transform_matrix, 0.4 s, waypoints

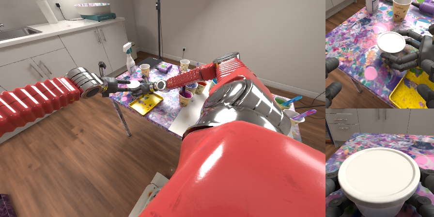R 605 -481 31, 92 16 -35, 17 -99 0, 75, tips 18 -47 147, 18 45 147, -18 41 147, -18 -42 147. L 556 -328 163, 42 -67 -62, -85 -53 0, 106, tips 18 61 147, 18 -61 146, -18 -61 146, -18 61 146. Camera 103 -66 506, 36 -56 -74, -84 -54 0
right matrix: 0.340 0.170 0.925 0.605 0.061 -0.985 0.159 -0.481 0.938 0.003 -0.346 0.031; gripper: 0.075; thumb: 0.018 -0.047 0.147; index: 0.018 0.045 0.147; middle: -0.018 0.041 0.147; ring: -0.018 -0.042 0.147
left matrix: 0.329 -0.848 0.416 0.556 -0.521 -0.531 -0.668 -0.328 0.787 0.003 -0.616 0.163; gripper: 0.106; thumb: 0.018 0.061 0.147; index: 0.018 -0.061 0.146; middle: -0.018 -0.061 0.146; ring: -0.018 0.061 0.146

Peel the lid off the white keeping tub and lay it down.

right gripper: 0.059; thumb: 0.018 -0.037 0.146; index: 0.018 0.023 0.144; middle: -0.018 0.022 0.144; ring: -0.018 -0.022 0.144
left gripper: 0.107
